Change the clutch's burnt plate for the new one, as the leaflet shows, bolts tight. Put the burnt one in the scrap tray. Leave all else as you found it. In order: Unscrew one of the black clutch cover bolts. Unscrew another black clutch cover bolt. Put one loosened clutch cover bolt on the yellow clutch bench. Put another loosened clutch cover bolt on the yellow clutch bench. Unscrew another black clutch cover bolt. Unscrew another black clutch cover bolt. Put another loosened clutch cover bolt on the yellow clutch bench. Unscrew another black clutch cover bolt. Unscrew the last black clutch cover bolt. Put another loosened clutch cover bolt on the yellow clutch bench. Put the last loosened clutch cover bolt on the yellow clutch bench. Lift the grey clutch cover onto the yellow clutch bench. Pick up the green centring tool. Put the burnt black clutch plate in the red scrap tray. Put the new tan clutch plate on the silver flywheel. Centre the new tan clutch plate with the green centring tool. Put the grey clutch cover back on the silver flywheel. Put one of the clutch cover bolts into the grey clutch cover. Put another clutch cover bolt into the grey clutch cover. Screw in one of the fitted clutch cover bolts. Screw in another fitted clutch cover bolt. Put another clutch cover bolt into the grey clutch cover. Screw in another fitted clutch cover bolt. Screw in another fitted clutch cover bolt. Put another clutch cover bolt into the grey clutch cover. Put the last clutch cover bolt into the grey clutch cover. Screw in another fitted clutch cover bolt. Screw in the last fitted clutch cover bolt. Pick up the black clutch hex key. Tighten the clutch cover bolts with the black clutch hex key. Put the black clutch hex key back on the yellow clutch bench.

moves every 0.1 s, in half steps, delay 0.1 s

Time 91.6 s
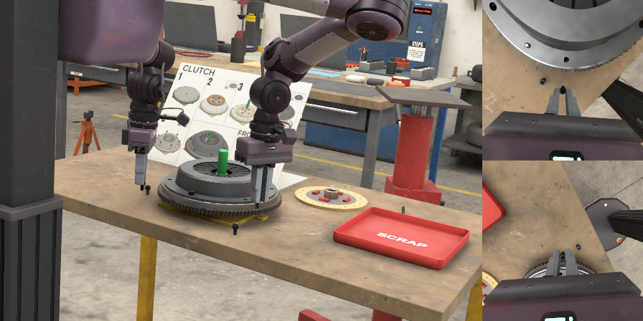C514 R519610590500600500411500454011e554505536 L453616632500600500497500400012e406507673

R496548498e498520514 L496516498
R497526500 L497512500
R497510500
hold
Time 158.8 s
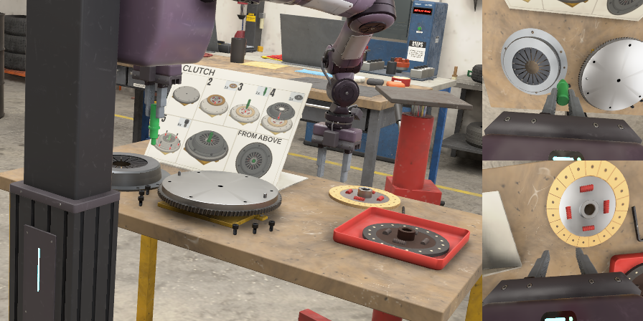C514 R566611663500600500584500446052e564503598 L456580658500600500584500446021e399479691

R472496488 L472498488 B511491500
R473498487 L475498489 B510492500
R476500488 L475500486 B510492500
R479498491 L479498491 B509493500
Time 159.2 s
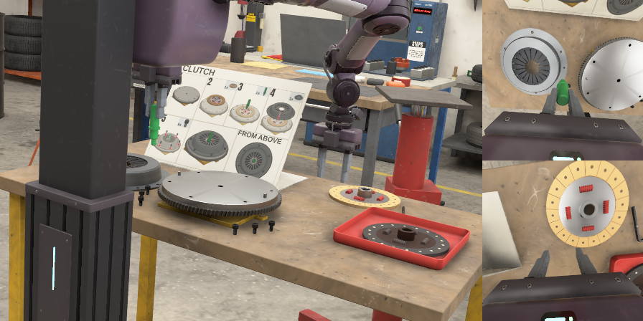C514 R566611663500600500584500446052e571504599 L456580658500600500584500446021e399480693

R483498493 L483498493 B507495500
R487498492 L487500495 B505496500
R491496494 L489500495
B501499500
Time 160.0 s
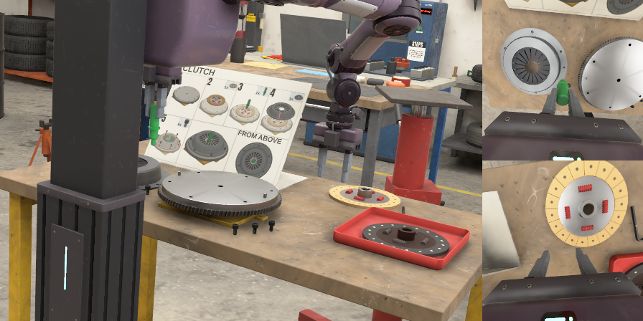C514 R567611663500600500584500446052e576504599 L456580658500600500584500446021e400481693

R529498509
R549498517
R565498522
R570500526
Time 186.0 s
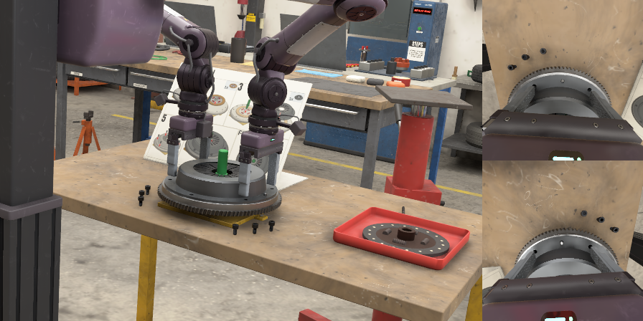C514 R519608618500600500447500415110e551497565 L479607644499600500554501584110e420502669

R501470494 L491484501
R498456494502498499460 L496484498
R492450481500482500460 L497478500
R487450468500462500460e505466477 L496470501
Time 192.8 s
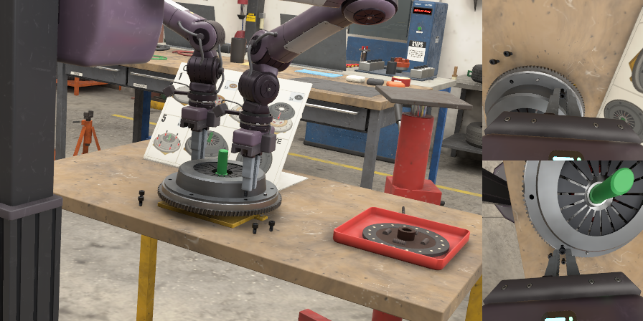C514 R514604604500600500545500590012e553498554 L484604657500600500544500590012e419500670

hold
R498504501500496500500 L497504500500496500500
R498508501500492500500 L497510500500492500500
R497512500500486500500 L498514497500488500500
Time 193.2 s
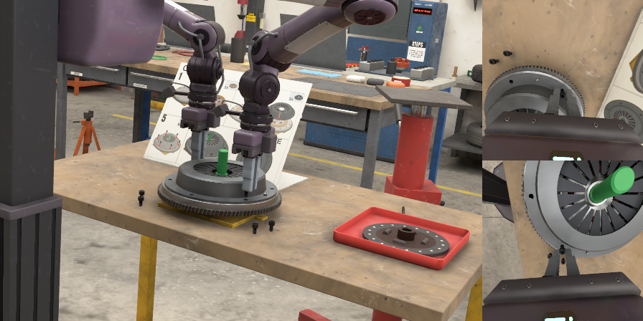C514 R514605605500600500544500590012e553498554 L484604657500600500543500590012e419501670

R497514500500484500500 L498514497500484500500
R497514500500486500500 L497512500500486500500
R497510500499490498500 L497510500500490500500
R497504500 L497506500500494500500
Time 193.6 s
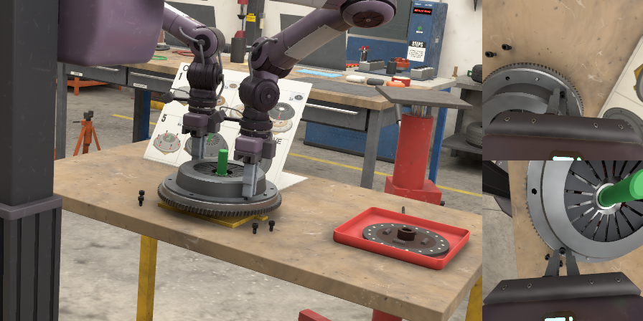C514 R514608604499600500533500594012e553499556 L484608657500600500533500594010e420504669

R498500501502498499500
hold
R498500501500500500500
hold
hold
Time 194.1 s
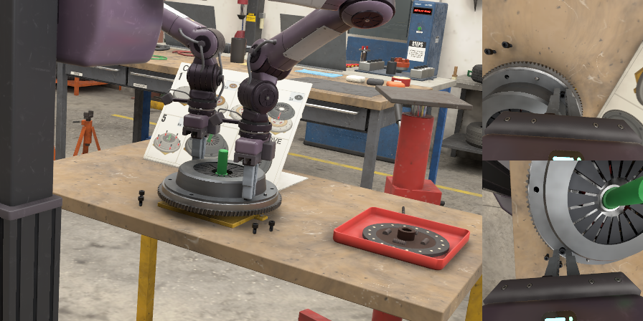C514 R514608605500600500531500595012e553499556 L484608657500600500532500595011e420504669

R497500500500518500500 L497502500500516500500e508492497
R499498498500538500500 L498502501500538500500
R496498498500566500500 L498502501500566500500
R495498496500590500500 L500502503502590499500
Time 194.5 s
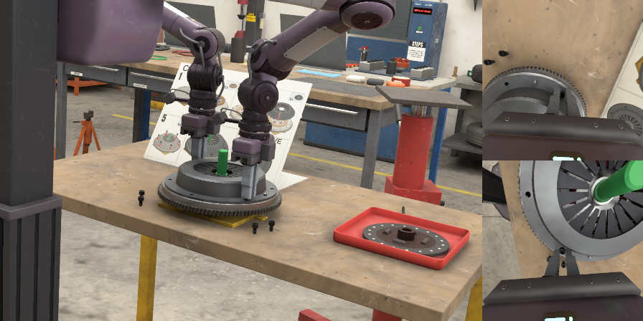C514 R513608604500600500557500582012e553500555 L484608657500600500557500582010e421501668

R495498496500604500500 L500502503500606500500e525466490
R493498497500612500500 L501502502500612500500
R493498497500608500500e499512496 L501502502502610499500
R493498500500600500510 L501502502500602500510
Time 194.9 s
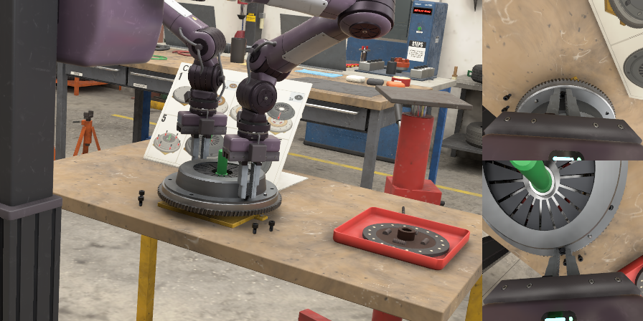C514 R513608604500600500597500524012e553504553 L485608657500600500597500525010e424495667

R494498499500576500508 L501502502500576500500
R496498501502546499500 L500502500502546499500e504504499
R497498500500506500500 L498502501502508499500
R500498500500470500500 L496502501500472500500
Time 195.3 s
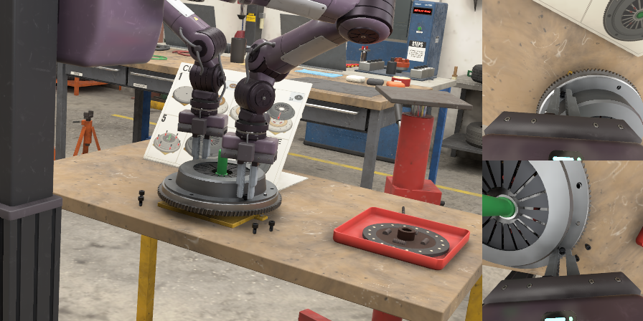C514 R512608604500600500598500479020e553505552 L485608657500600500598500479021e427493666

R502500499500436500500 L494500499500438500500
R502498499500410500500e500486510 L493498497502410499500
R500498500500396500500 L493496497502394499500
R501498502500388500500 L492498496500390500500
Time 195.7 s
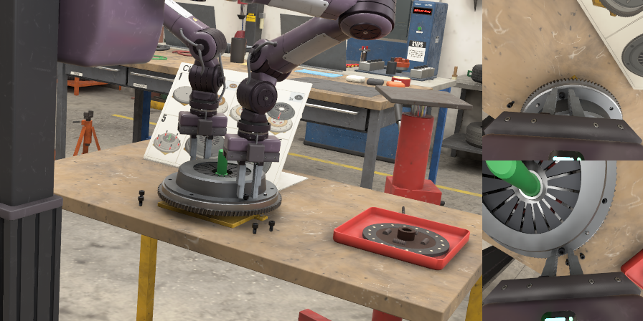C514 R513608604500600500595500531020e553504552 L485608657500600500595500531020e424497667

R502498503502390499500e499480516 L493500497500392500500
R502500503500400500480 L495500496502400499480
R500500503500426500500 L495498496500426500500e493518500
R498498501500456500500 L496498498500454500500
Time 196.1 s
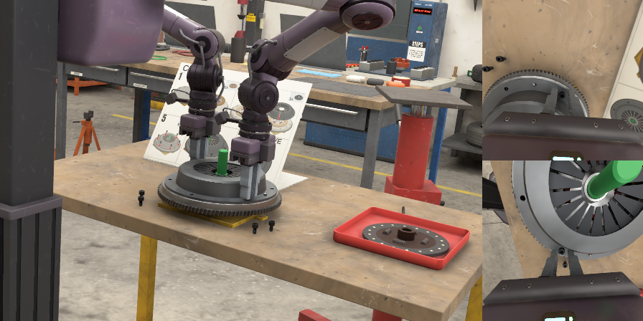C514 R514609605500600500541500591020e553499556 L484608657500600500542500591020e419505669

R497498500500492500500 L497498500500492500500
R498498497500528500500 L498500501500530500500
R498500497500564500500 L498500501500564500500
R495500496500592500500 L501500502500590500500
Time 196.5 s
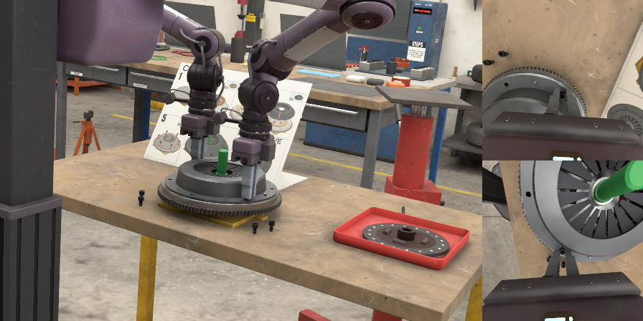C514 R513608604500600500557500582011e553500555 L484608657500600500557500582012e420504669

R495500496500606500500 L501500502500606500500e521464492
R493500497500612500500 L501500502500612500500
R493500497500610500500 L503500500500608500500
R493498500500600500510e498510501 L503500500500598500510
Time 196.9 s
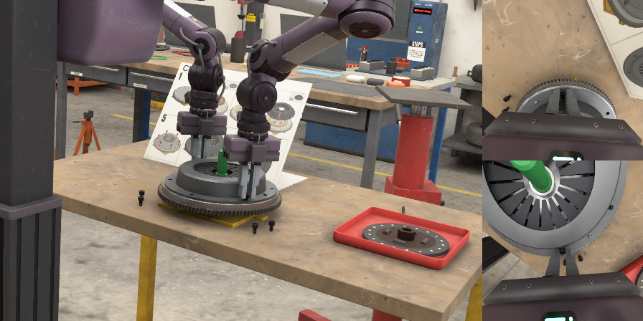C514 R513608604500600500599500513011e553504552 L485608657500600500599500514012e424496667

R494498499500574500500 L502500499500574500508
R496500501500544500500 L500500500500546500500
R497500500500506500500 L497500500500508500500
R499498498500472500500 L497498500500470500500
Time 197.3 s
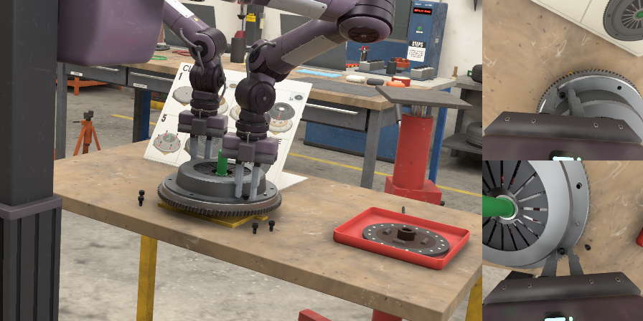C514 R512609604500600500598500479021e553505552 L485609658499600500598501478021e426494666

R499498498499436498500 L494498499499436498500e490518507
R500498500499410498500 L492498499502410499500
R501498502500394500500 L492498499500394500500
R503498500500388500500e501482509 L493500497500388500500
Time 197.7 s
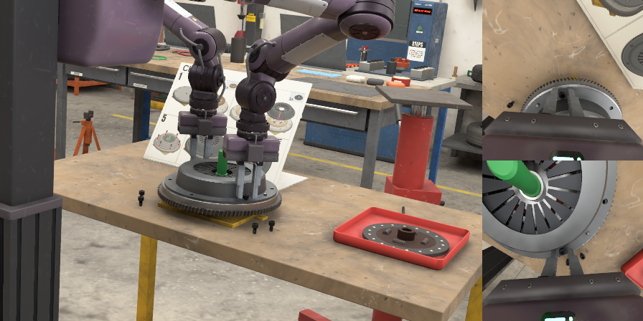C514 R513608604500600500595500530021e553504553 L485608657500600500595500530020e424497667

R504498502500392500500 L492500496500392500500
R502498503500400500480 L494498495500402500480e487530502
R500500503500424500500 L495498496500424500500e493518500
R498498501500454500500 L496500498500454500500
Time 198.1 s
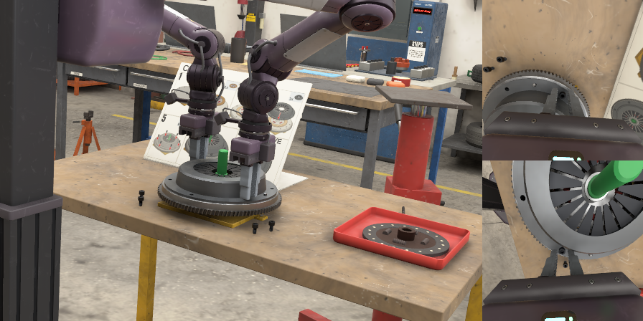C514 R514609605500600500541500591021e553500555 L484608657500600500541500591020e419505669

R498498497500494500500 L497500500500494500500
R496498498500530500500 L500498500500528500500
R496498498500564500500 L501498502500564500500
R495500496500590500500e499512496 L501498502500592500500
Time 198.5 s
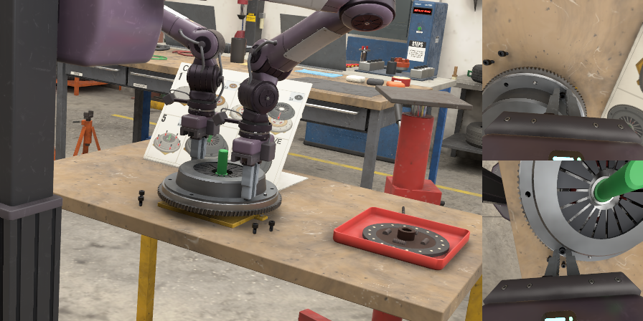C514 R514608604500600500557500582012e553501554 L484609657499600500557500582012e420504669

R493500497500606500500 L501498502500606500500e521464492
R493500497500612500500 L503498500500612500500
R492500499500608500500 L503498500500608500500
R493498500500600500510 L502498499499600498510
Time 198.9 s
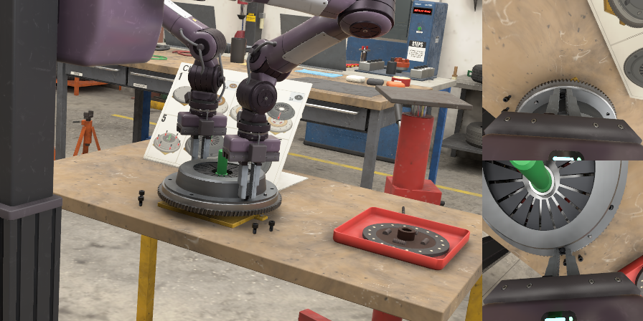C514 R513609604500600500599500514012e553504552 L485609658499600500599501514012e424497667

R493498500500574500508e500504503 L502498499500574500508
R496500501502548499500 L499498498500548500500
R497500500500524500500 L499498498499524498500
hold
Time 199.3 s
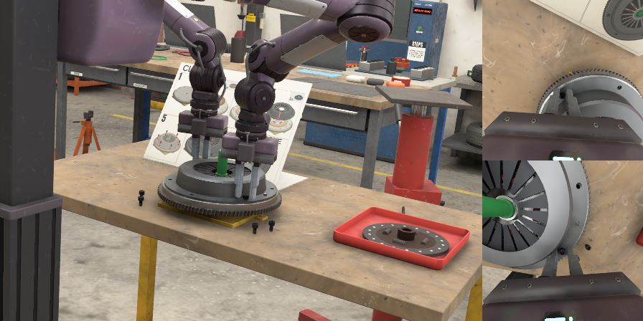C514 R512609604500600500597500474020e553505552 L485609657500600500596500474020e426494666

hold
hold
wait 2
R497498500500484500500 L497500500500484500500
R499498498500462500500 L496500501500462500500e498510501
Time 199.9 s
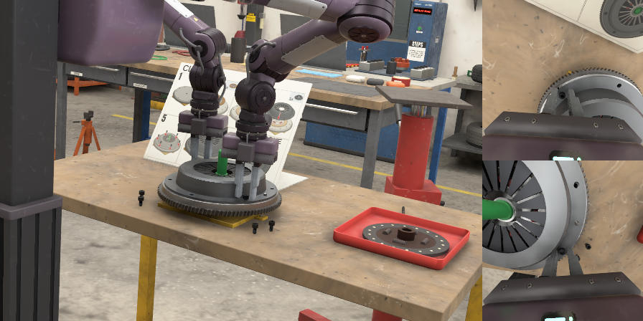C514 R512609604500600500598500478020e553505552 L485609657500600500597500478020e426494666

R502498499502434499500 L493498500500434500500
R502498499502410499500 L492498499500410500500
R501498502499396498500 L493498497500396500500
R501498502499390498500e500482517 L493498497500388500500e486532505
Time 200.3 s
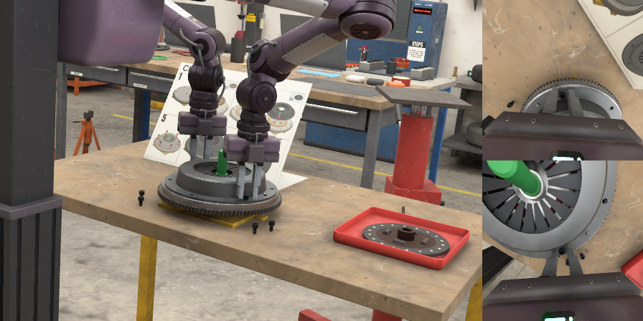C514 R513609604500600500595500531020e553504552 L485609657500600500595500530020e423497668

R502498503500390500500 L493500497500390500500
R502498503500400500480 L495500496501402502480
R501498502500426500500 L497500495501426502500
R500498500500456500500 L495498496502454499500
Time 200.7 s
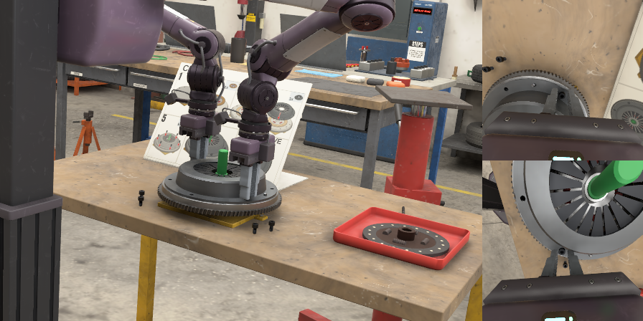C514 R514608605500600500541500591016e553500555 L484609657499600500541500591020e419506669

R497500500500492500500 L496498498500492500500
R497500500500528500500 L498498501500530500500
R496500498500564500500 L498500501500566500500e515478497
R495500496500592500500 L501500502500590500500
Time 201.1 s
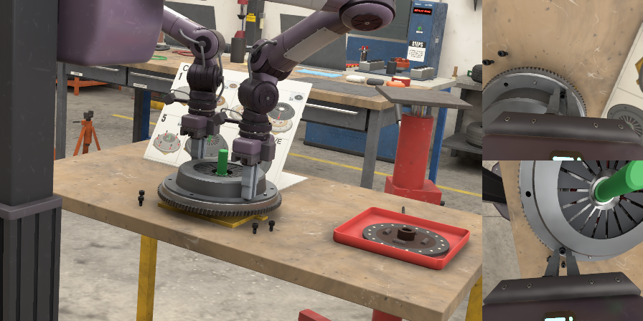C514 R514608604500600500557500582012e553501554 L484608657500600500557500582011e420504669

R493500497500606500500e499514496 L501500502500606500500
R493500497500612500500 L503500500499612498500
R492500499500610500500 L503500500500608500500e523468488
R493500500500600500510 L503500500500600500510
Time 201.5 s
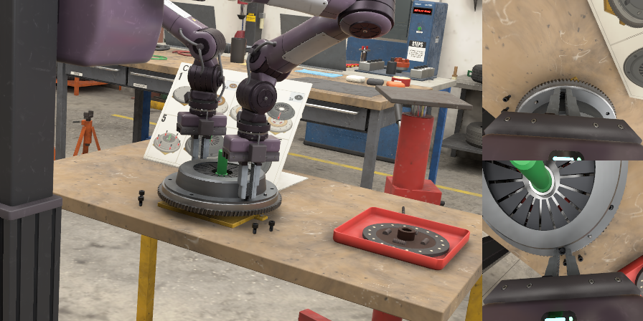C514 R513609604500600500599500513012e553504553 L485609657500600500599500514010e424497667

R493500500500574500508 L502500499500576500500
R496500501500544500500 L500500500500544500500
R497500500500506500500 L497500500500506500500
R500500500502472499500 L497500500500470500500
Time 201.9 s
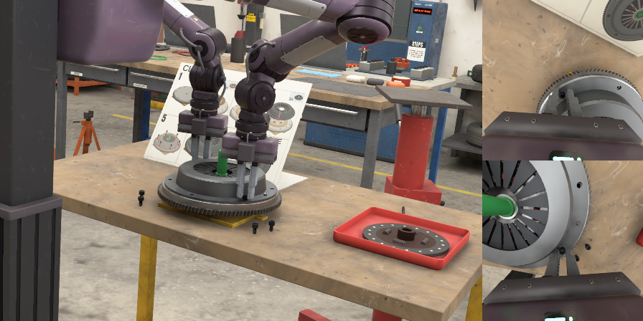C514 R512609604500600500598500479021e553506552 L485609657500600500598500478020e426494666

R500498500500436500500e501488509 L496498501500436500500
R502498499500410500500 L492498499500410500500e487522507
R503498500500394500500 L490498497502394499500
R501498502500388500500 L493498497502388499500
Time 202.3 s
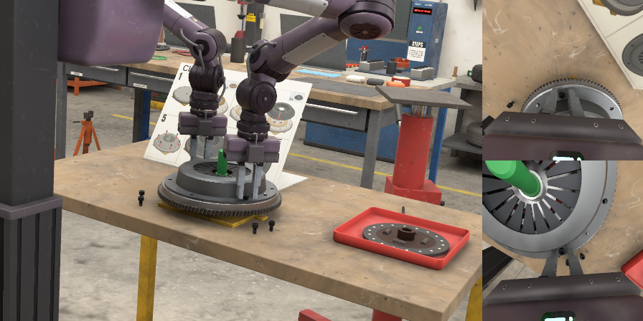C514 R513609604500600500591500541020e553503553 L485609657500600500591500541020e423499668

R502498503500392500500 L493500497500392500500
R501498502500402500480e499482516 L493500497500402500480
R500498503500426500500 L495498496500426500500
R498498501500454500500 L496498498500454500500
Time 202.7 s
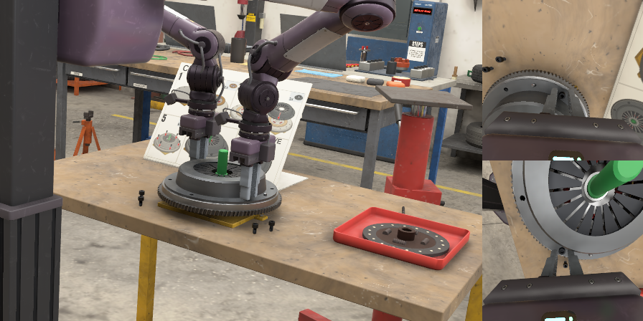C514 R514609605500600500546500589020e553500555 L484609657500600500546500589020e419505669

R497498500500492500500 L497498500500492500500
R499500498502528499500 L497500500500528500500e510488497
R498500497502564499500 L500498503500564500500
R495500496500592500500 L501498502500592500500
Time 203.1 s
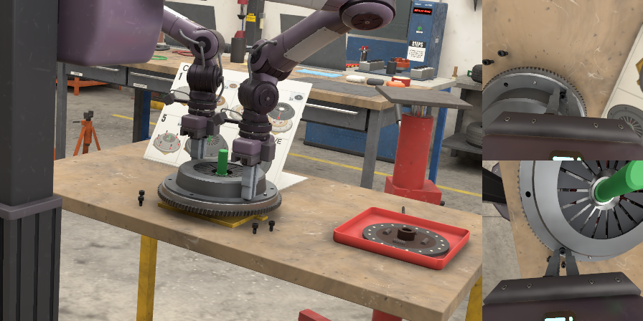C514 R513609604500600500557500582011e553501554 L484609657500600500557500582012e420504669

R495500496500606500500 L501498502500606500500
R493500497500612500500e498514497 L503498500500612500500e523464491
R493500497500608500500 L503498500500608500500
R493498500500600500510 L503498500500600500510
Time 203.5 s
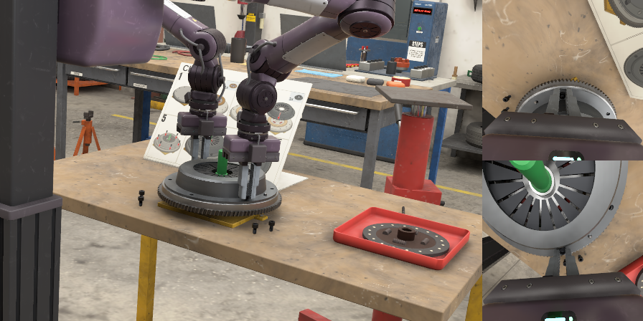C514 R513609604500600500597500524011e553503553 L485609657499600500597500523012e423499668

R494498499500576500500 L502498499500574500508
R496500501500544500500 L500498500500544500500
R497500500500506500500 L497498500499508498500
R499498498500472500500 L497498500500472500500e500508500
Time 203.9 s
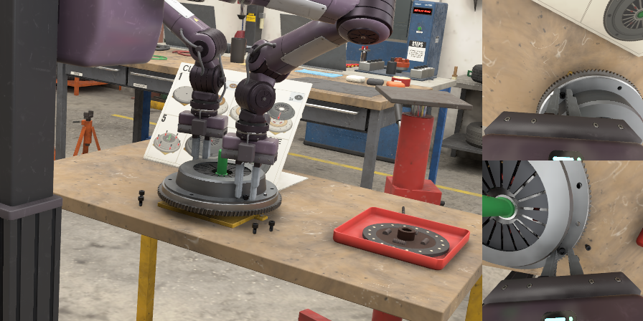C514 R512609604500600500597500477021e553506552 L485609657500600500597500476017e426494666

R500498500500436500500 L494500499500436500500
R500498500500408500500 L492500499500408500500
R502498499499394498500e500482514 L490500500500394500500e484530509
R502498503502390499500 L492498499502388499500
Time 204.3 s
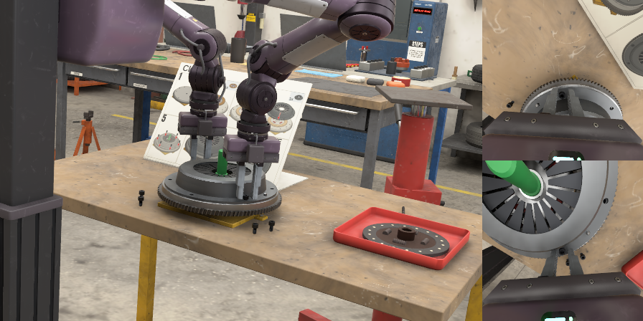C514 R513609604500600500595500531021e553504552 L485609657500600500595500531020e423498667

R502498503500392500500 L494498495502392499500
R503498500500400500480 L494500495500400500480
R500498503500424500500 L495500496500424500500
R498498501500454500500 L496498498500454500500
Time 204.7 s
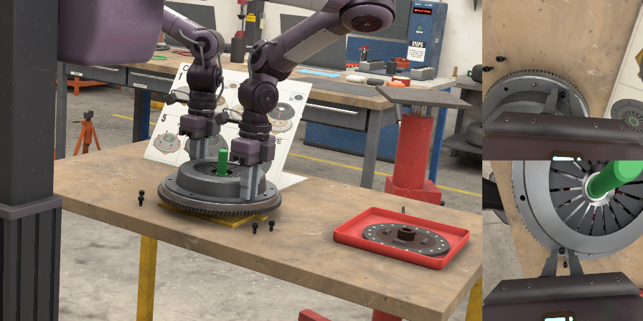C514 R514609604500600500546500589021e553501554 L484609657500600500546500589020e419505669

R497500500500494500500 L499498498500494500500
R498500497500530500500e499500506 L498498501500530500500e512486496
R496498498502564499500 L500498503500564500500
R495498496502590499500 L501498502500590500500
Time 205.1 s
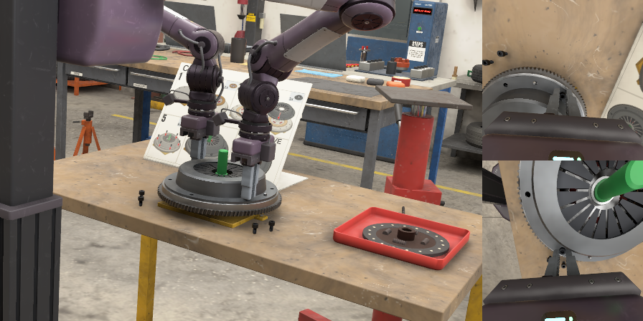C514 R513609604500600500557500582012e553500555 L484609657500600500557500582012e420504669

R495500496500606500500 L501498502500606500500
R493500497500610500500 L503498500500612500500e525462490
R493500497500608500500 L503498500500610500500
R493498500500600500510 L502498499500598500510
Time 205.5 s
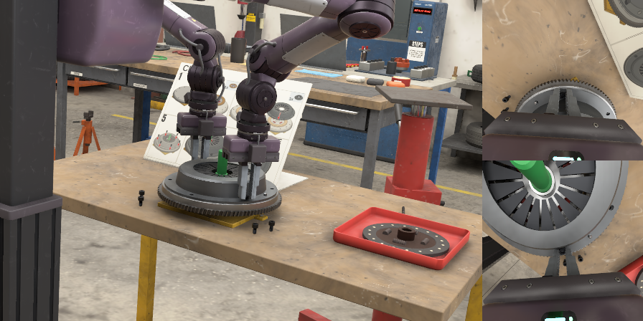C514 R513609604500600500599500514012e553504552 L485609657500600500599500513012e424497667

R494498499500576500508e498508501 L502498499500574500508
R496498501500548500500 L500498500500548500500
R496500501500524500500 L499498498500524500500
R496500498
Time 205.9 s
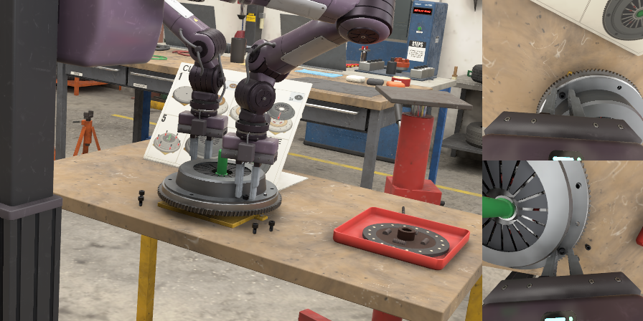C514 R512609604500600500596500473020e553506552 L485609658500600500596500473022e426493666

hold
R497498500
hold
hold
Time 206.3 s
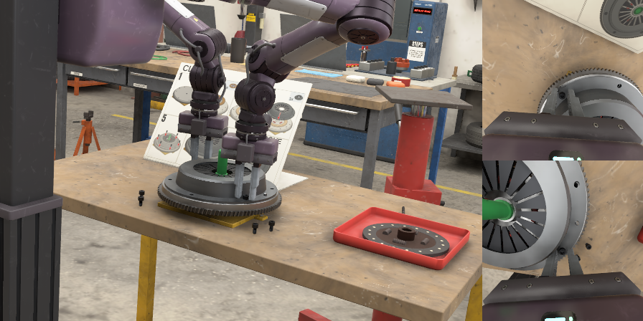C514 R512609604500600500596500473020e553506552 L485609657500600500596500473020e426493666

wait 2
R499498498500484500500 L497498500500484500500
R499498498500462500500 L496498501500462500500
R500498500502434499500 L493500500500434500500
R503498500502410499500e500484510 L492500499500410500500e487526507
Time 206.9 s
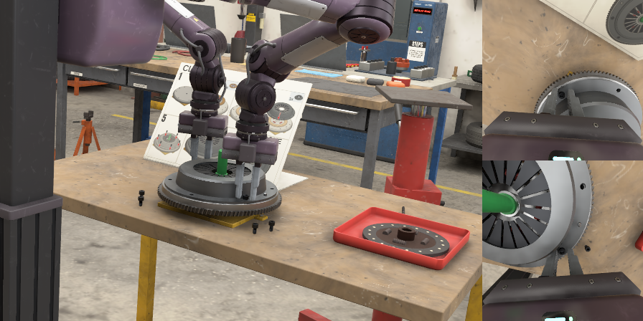C514 R512609604500600500600500493020e553505552 L485609657500600500600500493020e424496667

R503498500499396498500 L492498499500396500500
R501498502500388500500 L493498497502390499500
R501500502500392500500 L493500497500392500500
R504498502500402500480 L493500497500400500480e493528500
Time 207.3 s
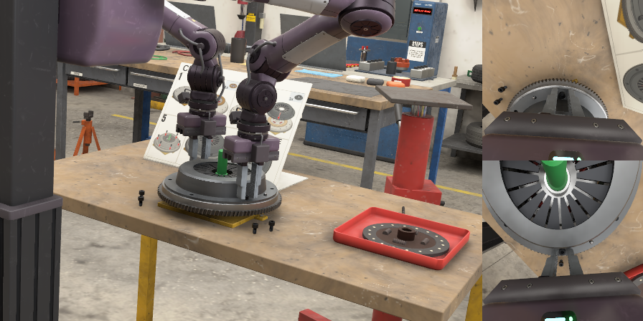C514 R513609604500600500574500568020e553502554 L484609657500600500574500567020e420504669

R501498502500426500500 L495498496500424500500
R498498501500454500500 L498498497500456500500
R497498500499492498500 L496500498500494500500
R497498500500528500500 L498500501500528500500
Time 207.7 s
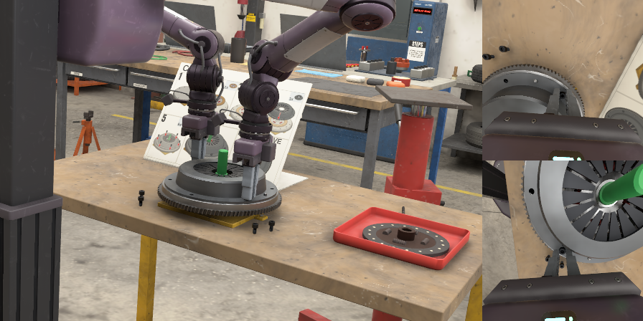C514 R514609604500600500535500594013e553500555 L484609657500600500535500594011e419506669

R496498498500564500500e500506497 L498500501500564500500
R495498496500592500500 L500500503500592500500
R493498497500606500500 L501500502500606500500
R493498497502610499500 L501500502500612500500e527468490
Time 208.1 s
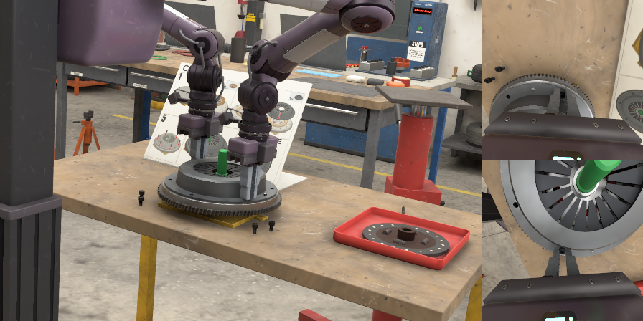C514 R513609604500600500572500570012e553502554 L484609657500600500572500570010e420503669

R492498499502608499500 L503500500500608500500
R493498500500600500510e498510501 L503500500500598500510
R494498502500576500508 L502500499500574500500
R496498501500546500500 L500500500502546499500
